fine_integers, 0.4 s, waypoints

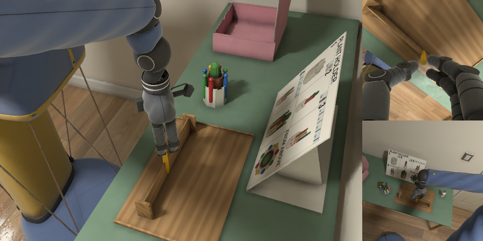R 555 -205 140, -1 0 -100, 53 -85 -1, 15, tips 0 -19 177, 15 18 178, -15 18 178. Camera 790 -773 806, -22 68 -70, 96 26 -5
55495,-20537,13988,-30131,-8732,120,1487,0,-1940,17653,1517,1774,17769,-1517,1818,17808

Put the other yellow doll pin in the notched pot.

55474,-20433,11741,-30145,-8718,121,1500,0,-1745,17652,1517,1617,17770,-1517,1623,17808
